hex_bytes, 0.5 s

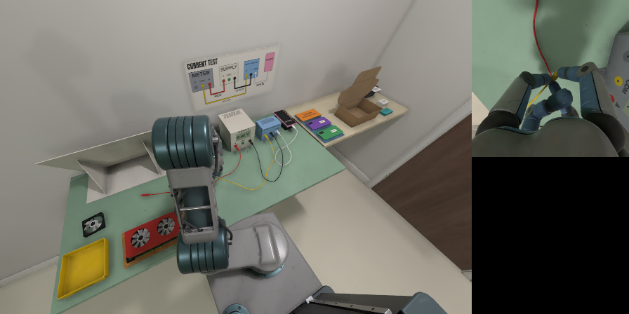R -105 678 427, 2 100 3, 44 -4 90, 0, tips 0 -11 159, 30 0 157, 0 8 157, 24 0 99. Base. Head -28 51. Camera 737, 0 78 62, 100 0 0

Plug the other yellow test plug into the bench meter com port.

8A48F67A175BA3ABC8FFF800800800800800800800800800800800800800800800800800
